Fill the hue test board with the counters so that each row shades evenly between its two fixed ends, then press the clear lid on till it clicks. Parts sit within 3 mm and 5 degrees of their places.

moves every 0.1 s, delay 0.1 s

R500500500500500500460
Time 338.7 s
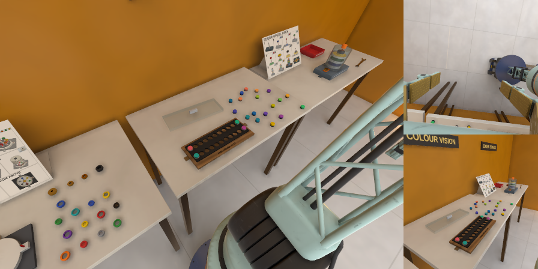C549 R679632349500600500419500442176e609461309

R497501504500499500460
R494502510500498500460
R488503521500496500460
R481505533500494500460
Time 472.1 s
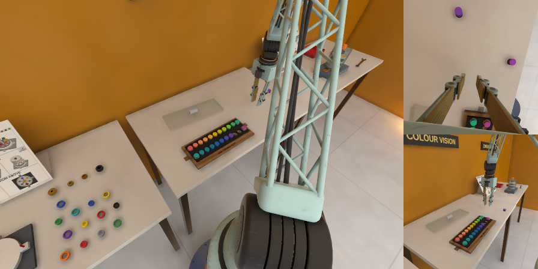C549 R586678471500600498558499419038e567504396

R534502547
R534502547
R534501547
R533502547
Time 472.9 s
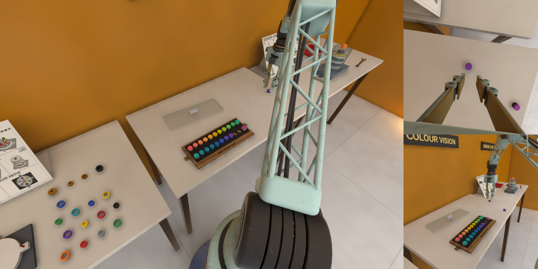C549 R613680509499600498558498419038e582537411

R510512515
R504509507
R501504503
hold
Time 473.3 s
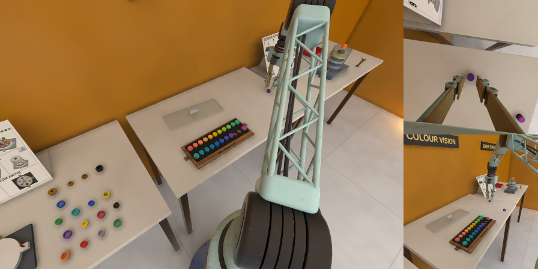C549 R617684514500600499558499419038e584548414

R500500500
hold
R500501500
R500505500
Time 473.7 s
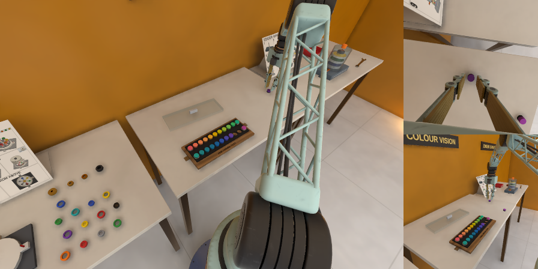C549 R617685514501600500558500419038e584547414

R500510500500500500493
R500512500
R500510500
hold
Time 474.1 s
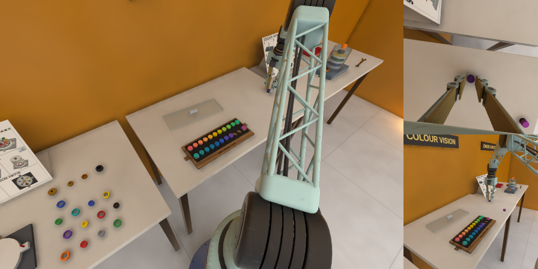C549 R617688514501600500558500419031e584549415

hold
R500500500
R500500500500500500469
hold
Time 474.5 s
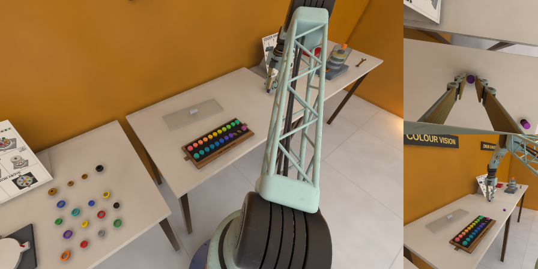C549 R617689514501600500558500419028e584549415

hold
hold
R500499500
R500493500
R499486498
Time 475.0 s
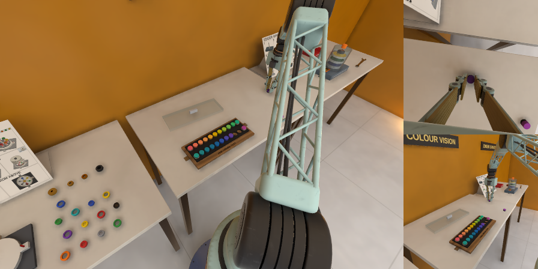C549 R617689514501600500558500419023e584550415

R494478491
R488474483
R479475471
R473483461
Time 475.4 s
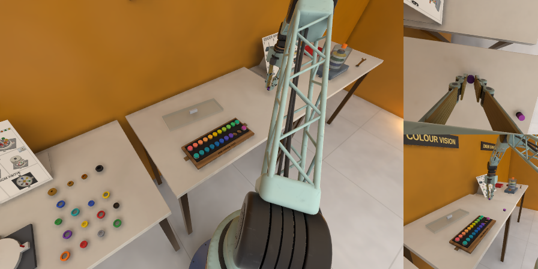C549 R615681511501600501558500419023e582539412

R469492456
R467496454
R467499454
R468500454
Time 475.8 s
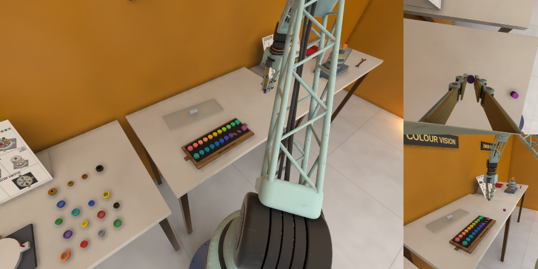C549 R602677494502600503558501419023e576518403

R468500454
R468500454
R468500454
R468500454
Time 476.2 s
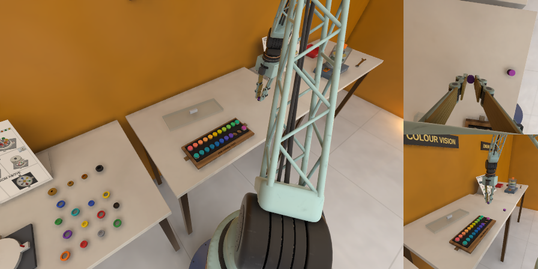C549 R589677474502600502558501419023e569505395

R467500454
R468500454
R468500455
R468501455
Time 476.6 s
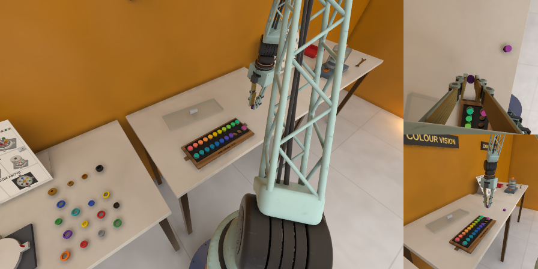C549 R576677455502600502558501419023e561494389

R468500454
R468500454
R467500454
R468501455
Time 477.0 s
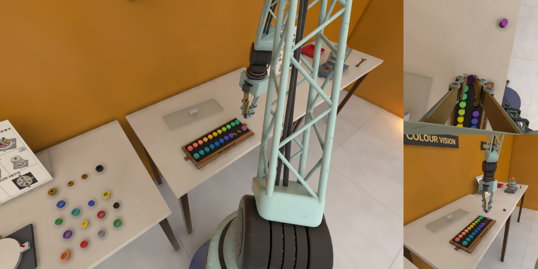C549 R562677435501600502558501419023e553486382

R471503459
R476505465
R482507474
R488509483
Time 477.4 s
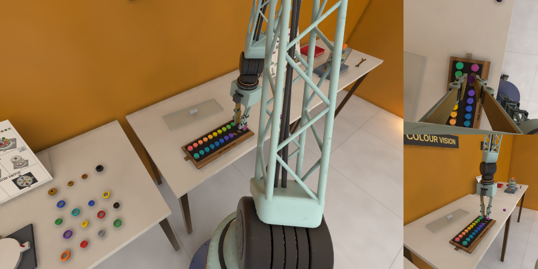C549 R550678418502600502558500419023e546481378

R494511492
R498510498
R500507500
R500504500
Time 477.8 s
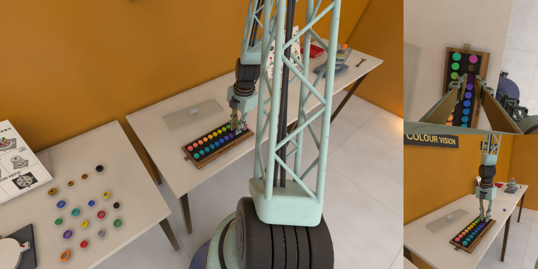C549 R547682413501600500558499419023e544484381

hold
R500501500
hold
hold
R500503500
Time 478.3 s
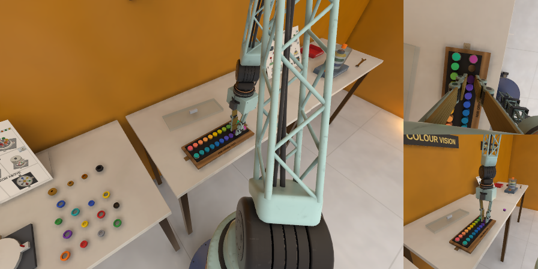C549 R547683413501600500558500419023e544484382

R501505501
R501507501
R500507500500500500514
R500505500
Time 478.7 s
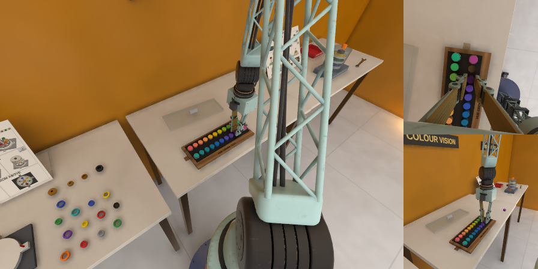C549 R547685413500600499558499419023e544486383

hold
hold
R500499500
R500495500
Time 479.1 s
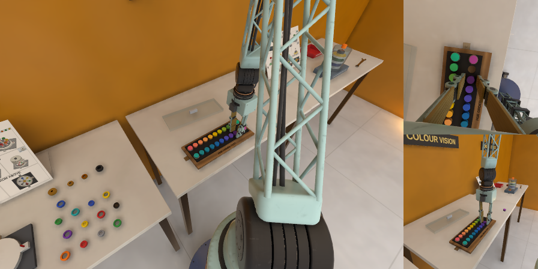C549 R547686413501600500558499419038e544487384

R501489501
R509484505
R519484510
R533490516
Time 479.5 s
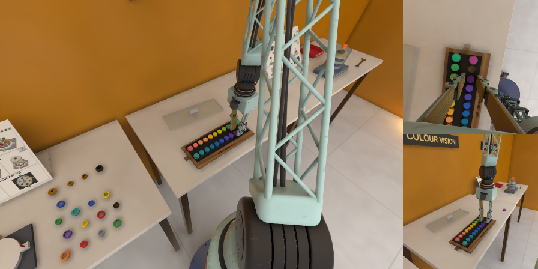C549 R548682414501600500558500419038e545484381

R543496521
R550499525
R551500525
R551500525
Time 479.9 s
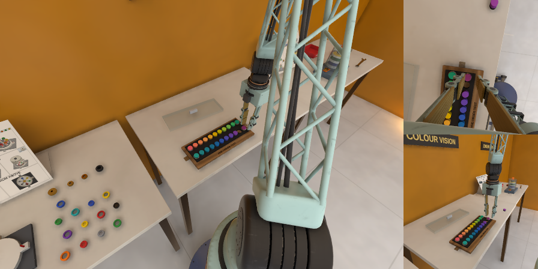C549 R565679422500600499558500419038e557485380

R552501526
R552500526
R552501525
R552501525
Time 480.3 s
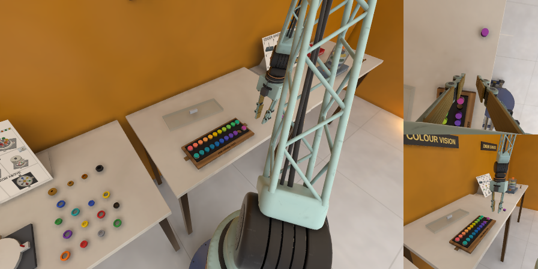C549 R586679433499600499558500419038e571490382

R552501526
R550504525
R546507523
R538511518
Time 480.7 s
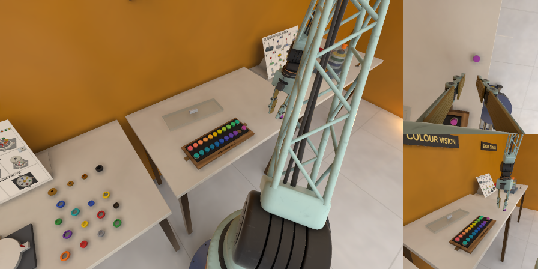C549 R608679444499600499558500419038e584497384

R527512514
R515511508502500498500
R506508504
hold
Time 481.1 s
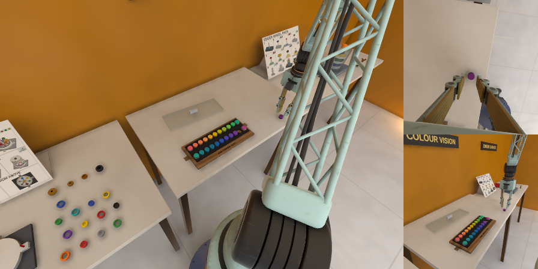C549 R620684450499600499558500419038e591504387

R500502500
R500500500
hold
R500501500
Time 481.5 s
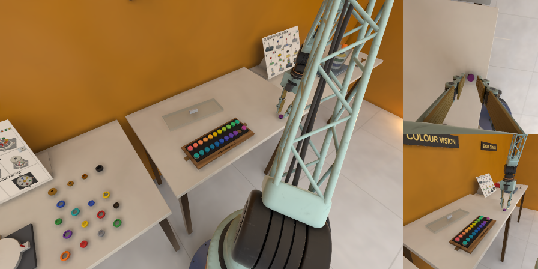C549 R620685450500600500558500419038e591504387

R500505500
R500510500500500500493
R500511500
R500509500
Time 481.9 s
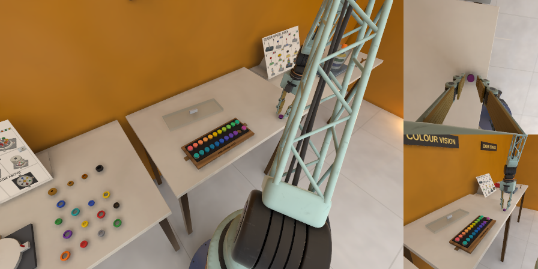C549 R620687450500600500558500419036e592506388

R500505500
hold
hold
R500500500500500500469
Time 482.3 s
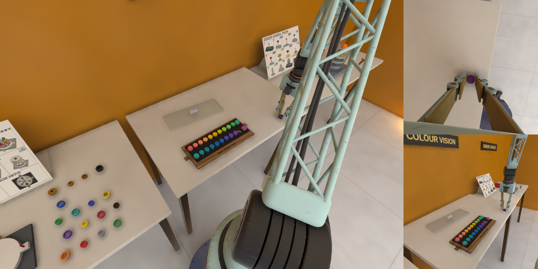C549 R620689450500600500558500419031e592507389

hold
hold
hold
hold
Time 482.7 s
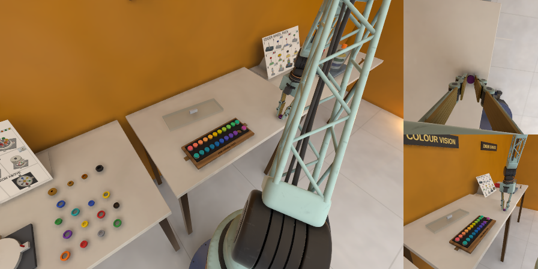C549 R620689450500600500558500419024e592507389

hold
R500499500
R499493500
R498486499
R491478496
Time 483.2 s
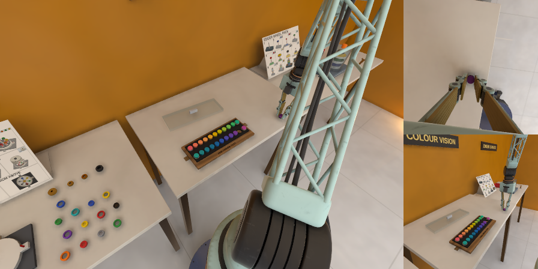C549 R620688450500600500558500419023e592507389

R482474492
R468477485
R458483480
R453492477
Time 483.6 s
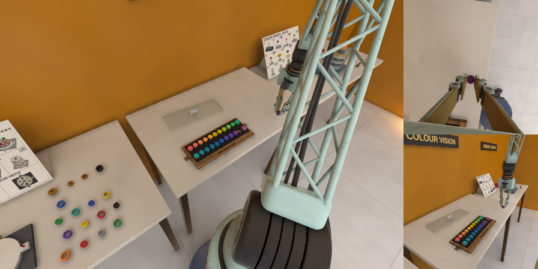C549 R611678446501600501558501419023e586497384

R450497476
R450500476
R450501477
R450500477
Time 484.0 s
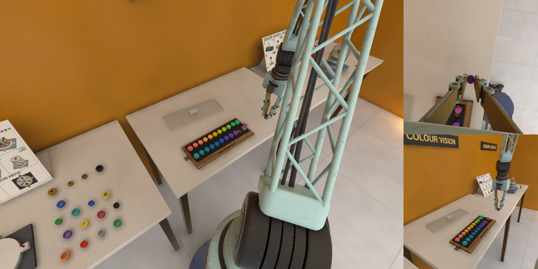C549 R590677436502600501558500419023e573489381

R450501476
R450500476
R451500476
R455503478
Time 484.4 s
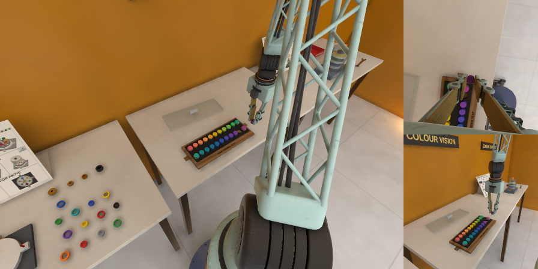C549 R569677426502600501558500419023e560484379

R462506482
R473508487
R482509491
R491509496
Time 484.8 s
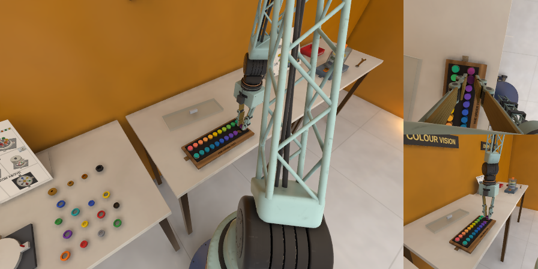C549 R555679419502600501558500419023e550483379

R497509499
R500507500
R500505500
R500502500
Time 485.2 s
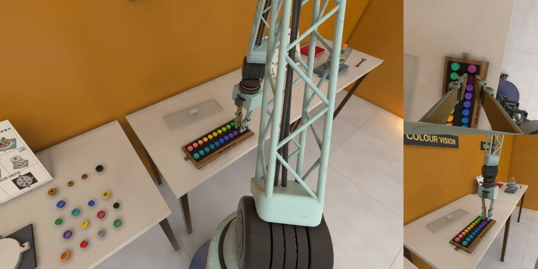C549 R553682418500600500558500419023e549485382

R500501500
hold
hold
R500502500
R501504501
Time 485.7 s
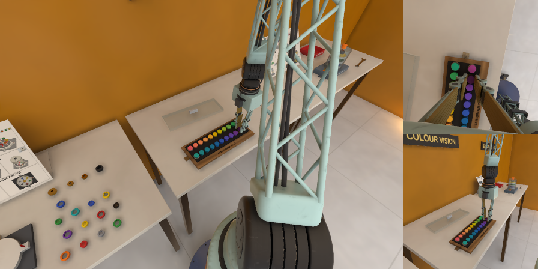C549 R553683418500600500558500419023e549486383

R501507501
R500507500500500500514
R500505500
hold
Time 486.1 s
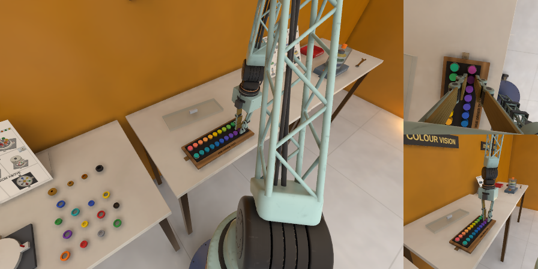C549 R553686418500600500558500419024e549488384

hold
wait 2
R500499500
R500495500
R498489501
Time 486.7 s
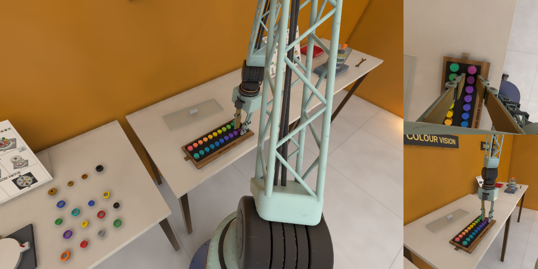C549 R553686418500600500558500419038e550488385

R492482504
R484479509500501500500
R473483516
R463490522499502500500
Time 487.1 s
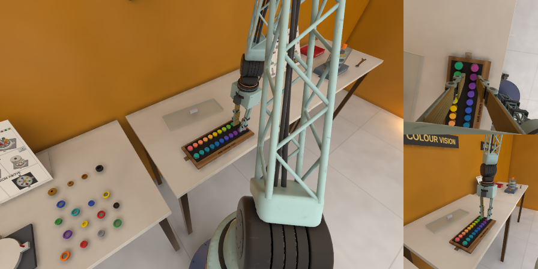C549 R550679420500600500558500418038e546483380

R455496526500502500500
R453499527500503500500
R453500527
R452500528500502501500
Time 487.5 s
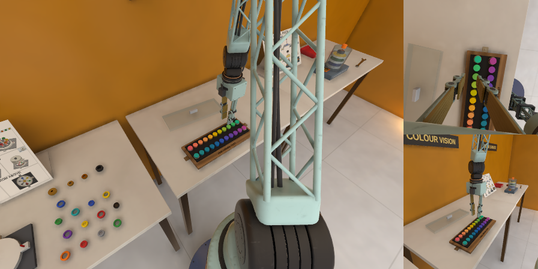C549 R533676430502600500555499417038e533484382

R452500527501502502500
R452500527501503502500
R453501527
R453501527501502502500
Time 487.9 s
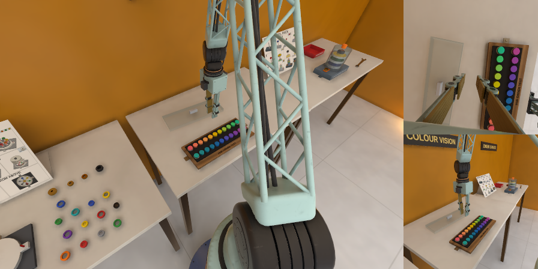C549 R513676442502600499552498415038e520489385

R457501525502502502500
R461501523502502502500
R469502518501502502500
R478502513
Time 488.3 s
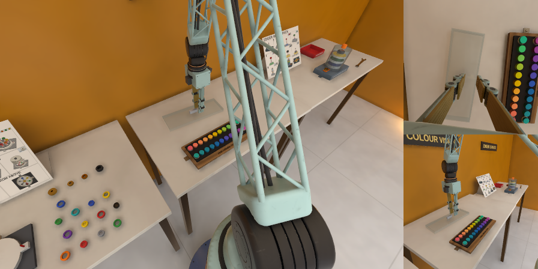C549 R495676452502600499550498413038e509494388

R488503506
R495503503
R500503501
hold
